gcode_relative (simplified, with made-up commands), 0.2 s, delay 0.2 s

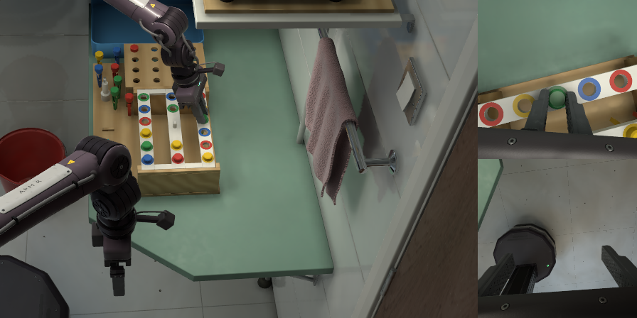R 419 -309 1063, 0 0 -100, 0 -100 0, 110. L 629 270 853, 33 -11 -94, -30 -95 0, 21. Base. Camera 446 -1114 2317, 14 64 -76, 99 -10 9

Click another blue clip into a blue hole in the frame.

T1 G91 G1 X0.1 Y0.3 Z0.0
T2 G91 G1 X0.0 Y0.0 Z0.0 A0.0 B0.0 C0.0 S36.9
